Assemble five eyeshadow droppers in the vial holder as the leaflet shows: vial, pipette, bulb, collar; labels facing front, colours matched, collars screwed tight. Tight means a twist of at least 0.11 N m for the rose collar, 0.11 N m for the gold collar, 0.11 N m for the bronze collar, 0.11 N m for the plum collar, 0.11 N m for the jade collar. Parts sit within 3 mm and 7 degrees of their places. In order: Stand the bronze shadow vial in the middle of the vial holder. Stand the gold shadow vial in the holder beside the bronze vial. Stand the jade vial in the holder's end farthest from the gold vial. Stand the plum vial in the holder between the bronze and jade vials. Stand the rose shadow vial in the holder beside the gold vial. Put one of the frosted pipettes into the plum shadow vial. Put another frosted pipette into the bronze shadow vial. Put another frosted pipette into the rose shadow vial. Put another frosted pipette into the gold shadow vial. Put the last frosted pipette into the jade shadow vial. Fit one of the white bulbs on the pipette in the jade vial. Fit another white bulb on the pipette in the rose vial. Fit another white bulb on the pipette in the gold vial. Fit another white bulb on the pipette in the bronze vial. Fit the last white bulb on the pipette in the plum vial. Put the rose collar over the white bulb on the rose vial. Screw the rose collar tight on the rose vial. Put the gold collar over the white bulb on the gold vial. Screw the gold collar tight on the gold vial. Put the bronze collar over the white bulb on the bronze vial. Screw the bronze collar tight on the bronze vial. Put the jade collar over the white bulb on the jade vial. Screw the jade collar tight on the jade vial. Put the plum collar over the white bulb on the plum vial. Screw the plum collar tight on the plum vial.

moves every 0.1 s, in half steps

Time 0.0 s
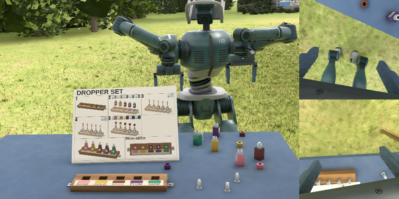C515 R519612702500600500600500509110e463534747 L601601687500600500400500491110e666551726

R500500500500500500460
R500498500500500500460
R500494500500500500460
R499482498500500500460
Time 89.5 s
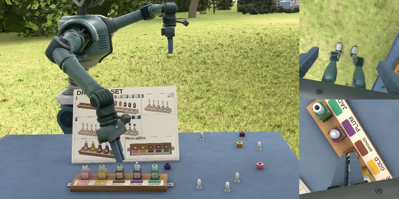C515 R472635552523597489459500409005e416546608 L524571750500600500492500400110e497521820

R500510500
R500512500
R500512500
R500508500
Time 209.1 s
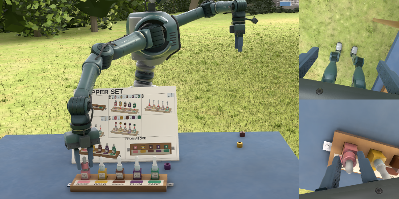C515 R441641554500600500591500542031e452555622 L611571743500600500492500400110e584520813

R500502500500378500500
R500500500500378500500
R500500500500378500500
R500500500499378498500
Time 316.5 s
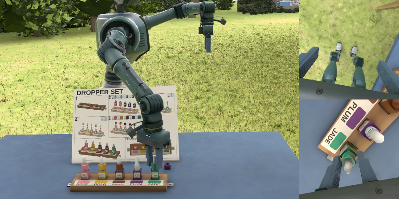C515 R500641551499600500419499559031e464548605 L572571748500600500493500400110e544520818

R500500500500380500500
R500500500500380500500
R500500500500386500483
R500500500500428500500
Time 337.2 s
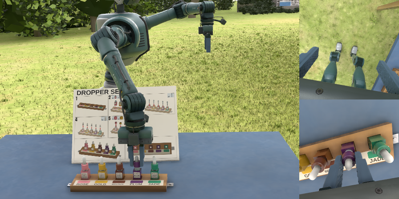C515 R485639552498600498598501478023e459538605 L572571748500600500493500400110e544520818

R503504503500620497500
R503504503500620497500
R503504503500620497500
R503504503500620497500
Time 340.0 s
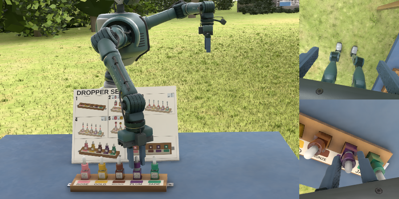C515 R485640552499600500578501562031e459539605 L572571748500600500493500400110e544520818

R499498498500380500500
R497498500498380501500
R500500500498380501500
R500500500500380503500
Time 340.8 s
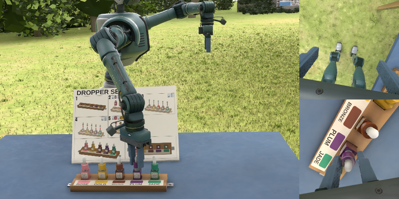C515 R485640552500600500426500567031e458539605 L572571748500600500493500400110e544520818

R499500498498380501500
R500500500501380502500
R498500501501388502483
R500500500500426500500
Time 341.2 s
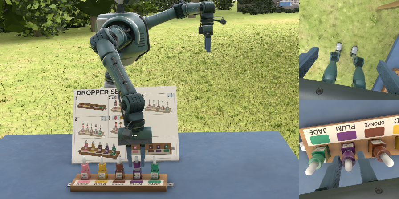C515 R484640552499600501401499488029e458539605 L572571748500600500493500400110e544520818

hold
hold
hold
hold
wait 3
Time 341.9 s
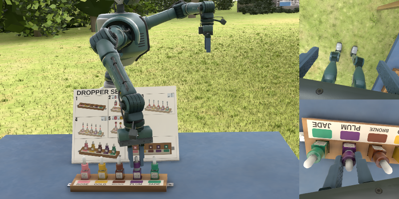C515 R485640552500600500403500476023e458539605 L572571748500600500493500400110e544520818

hold
R499500498500548500500
R499500498500596500500
R499500498500620500500
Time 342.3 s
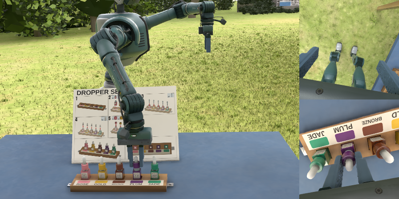C515 R485640552500600501402500520023e458539605 L572571748500600500493500400110e544520818

R499500498500620500500
R499500498500622500500
R499500498498622501500
R497500500498622501500
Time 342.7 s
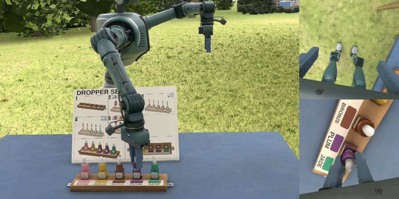C515 R485640552500600500452500588023e458539605 L572571748500600500493500400110e544520818

R497500500500622500500
R497500500502622499500
R498500501500622500500
R498500501501622502500
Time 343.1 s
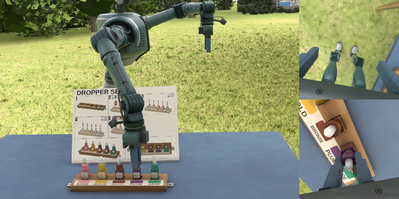C515 R485640552500600500538500593023e459538605 L572571748500600500493500400110e544520818

R500500500501620502500
R500500500502622499500
R498500501500622500500
R498500501500622500500
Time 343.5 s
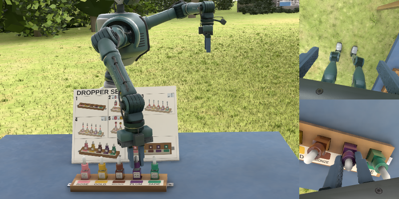C515 R485640552500600500595500531023e459538605 L572571747500600500493500400110e544520818

R497500500500622500500
R497500500502622499500
R498500501502620499500
R500500500500620500500
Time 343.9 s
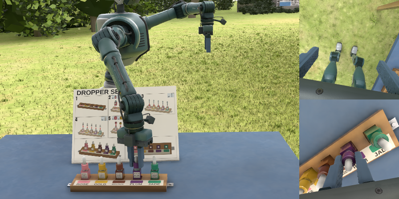C515 R484640552500600500585500447023e460538605 L572571747500600500493500400110e544520818

R500500500501622502500
R498500501502622499500
R498500501500622500500
R498500501500622500500
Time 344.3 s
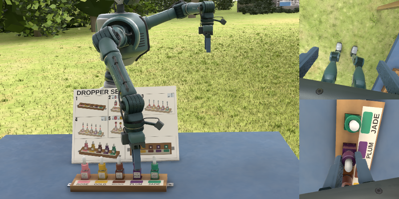C515 R484640552500600500524500403023e460538605 L572571747500600500493500400110e544520818

R500500500502622499500
R500500500502622499500
R500500500501614502510
R498500501501574502508
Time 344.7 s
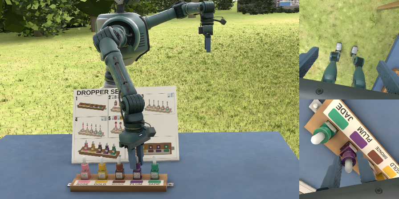C515 R484640552499600500436500423032e461538605 L572571748500600500493500400110e544520818

R500500500500528500500
hold
hold
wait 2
R500500500500452500500
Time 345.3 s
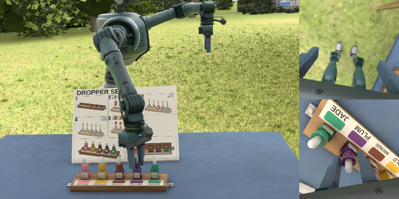C515 R484640552499600500432500426031e461538605 L572571748500600500493500400110e544520818

R500500500500404500500
R498500501500382500500
R498500501498380501500
R500500500498380501500
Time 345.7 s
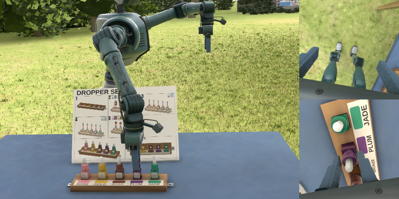C515 R484640552500600500502500400031e460538605 L572571748500600500493500400110e544520818

R500500500498378501500
R500500500501380502500
R499500498501380502500
R500500500500378500500
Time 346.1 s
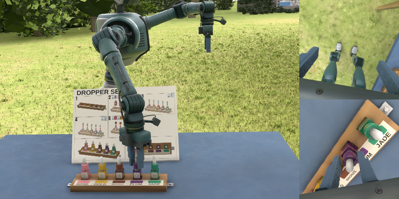C515 R484640552499600500577501437031e460538605 L572571748500600500493500400110e544520818

R500500500500378500500
R500500500498380501500
R500500500498380501500
R500500500500380500500
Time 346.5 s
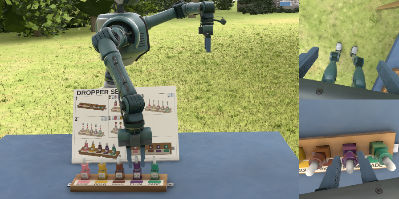C515 R484640552500600500598500519031e460538605 L572571748500600500493500400110e544520818

R499500498500380500500
R500500500498380501500
R500500500498378501500
R500500500498378501500
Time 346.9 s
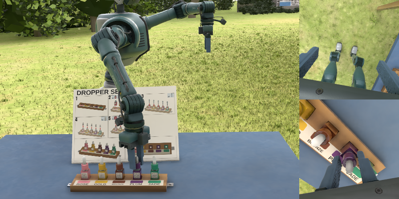C515 R484640552500600500558500581031e459538605 L572571748500600500493500400110e544520818

R500500500500380500500
R500500500501380502500
R500500500498380501500
R500500500498380501500
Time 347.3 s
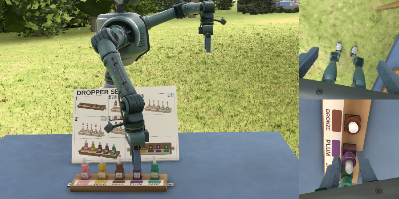C515 R484640552500600500465500594031e459539605 L572571748500600500493500400110e544520818

R500498500498380501500
R500500500498378501500
R500500500500380500500
R500500500500380500500
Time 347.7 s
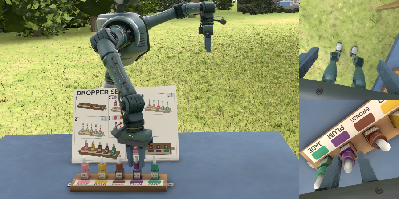C515 R484640552500600500406500534031e458539605 L572571748500600500493500400110e544520818

R500500500498388501483
R500500500498428501500
R499500498500472500500
hold
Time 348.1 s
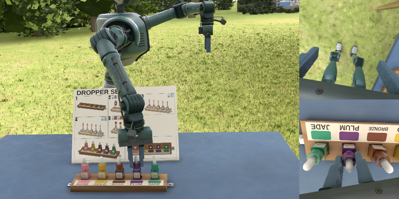C515 R484640552500600500402500481023e458539605 L572571748500600500493500400110e544520818

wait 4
R500502500
hold
hold
R500502500500548500500
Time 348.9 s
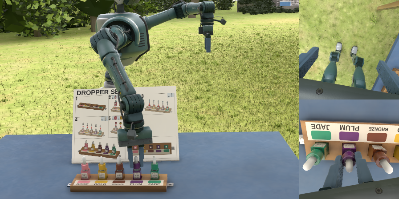C515 R484640552500600500402500481023e458539605 L572571748500600500493500400110e544520818

R500502500500598500500
R500502500502620499500
R499502498502620499500
R499502498500622500500
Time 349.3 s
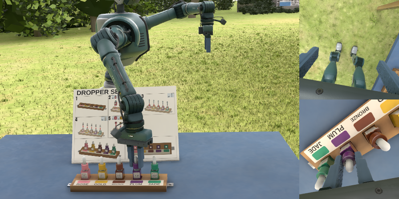C515 R484640552500600500416500554023e459539605 L572571748500600500493500400110e544520818

R500502500500622500500
R498502501500622500500
R497502500502622499500
R499502498502622499500
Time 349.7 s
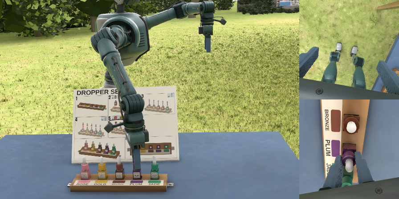C515 R484640552500600500488500599023e459539605 L572571748500600500493500400110e544520818

R499502498501620502500
R500502500501620502500
R497502500500622500500
R497502500500622500500
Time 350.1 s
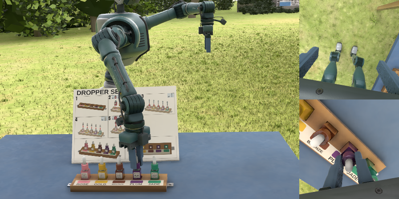C515 R485641552500600500560500580023e459539605 L572571748500600500493500400110e544520818

R497502500500622500500
R498502501500622500500
R498502501500622500500
R497502500500622500500
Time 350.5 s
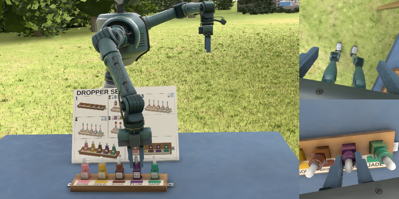C515 R485641552500600500600500494023e460538605 L572571748500600500493500400110e544520818

R497502500502622499500
R497502500503622500500
R500502500503622500500
R500502500500622500500
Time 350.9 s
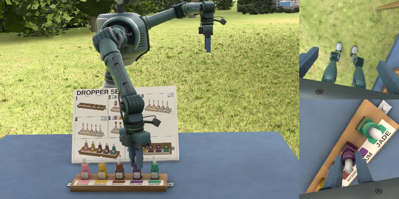C515 R484641552500600501559500419023e460539605 L572571748500600500493500400110e544520818

R498502501500622500500
R498502501500622500500
R500502500500620500500
R500502500502622499500
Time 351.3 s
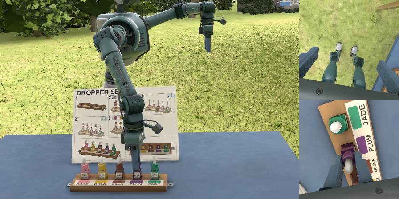C515 R484641552500600500486500401023e461538605 L572571748500600500493500400110e544520818

R499502498502614499510e493506501
R500502500500572500508
R500502500500528500500
hold
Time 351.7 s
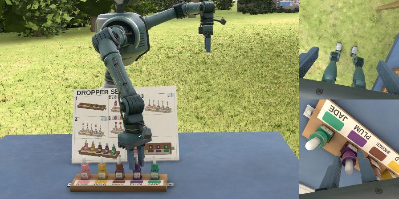C515 R484641552500600500429500430031e460539605 L572571747500600500493500400110e544520818

hold
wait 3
R503498500
hold
hold
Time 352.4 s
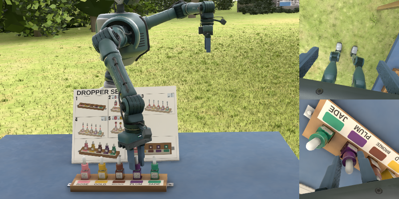C515 R485641552500600500429500429031e460539605 L572571748500600500493500400110e544520818

hold
R500500500500452500500
R500500500498404501500
R500500500498380501500
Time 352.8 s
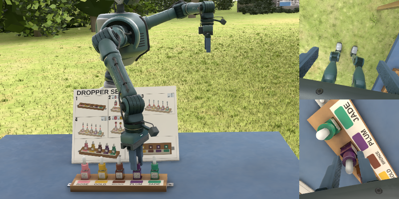C515 R485641552500600500456500410031e460539605 L572571748500600500493500400110e544520818

R500500500500378503500
R500500500500378503500
R498502501500378500500
R500500500500378500500
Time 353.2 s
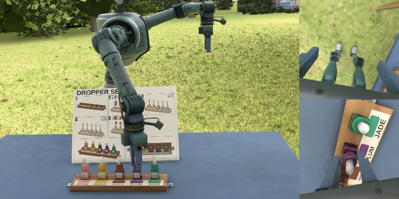C515 R484641552500600500550500414031e460539605 L572571748500600500493500400110e544520818

R500498500500378500500
R500500500498380501500
R500500500498380501500
R500500500501378502500
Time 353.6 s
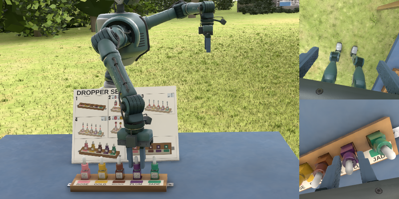C515 R485641552500600500599500483031e459539605 L572571748500600500493500400110e544520818

R499500498501378502500
R500502500500378500500
R500500500498378501500
R500500500498378501500
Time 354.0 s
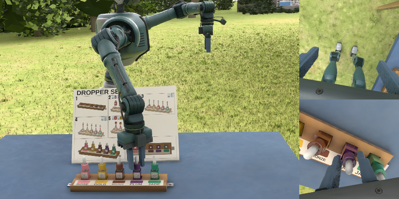C515 R485641552500600500583500556031e459539605 L572571748500600500493500400110e544520818

R500500500498378501500
R500500500500378500500
R500500500500386500483
R500500500500428500500
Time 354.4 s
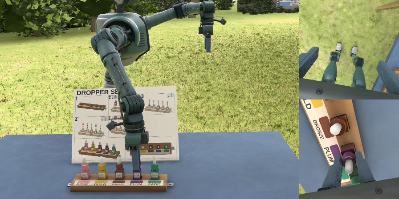C515 R485641552500600500504500600023e459539605 L572571748500600500493500400110e544520818

R500500500498472501500
hold
hold
hold
